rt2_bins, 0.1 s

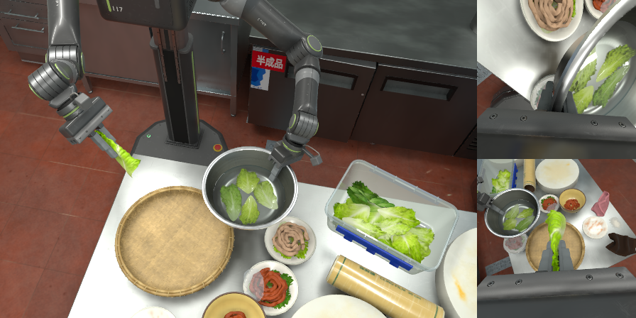R 675 124 1271, 23 62 -75, 94 -35 0, 7. L 479 506 966, 33 -27 -91, 70 -58 42, 12. Camera 1206 508 2127, -55 -9 -83, -19 98 2

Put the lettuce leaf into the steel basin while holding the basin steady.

0 128 128 128 128 128 128 236 135 112 128 128 128 128 255
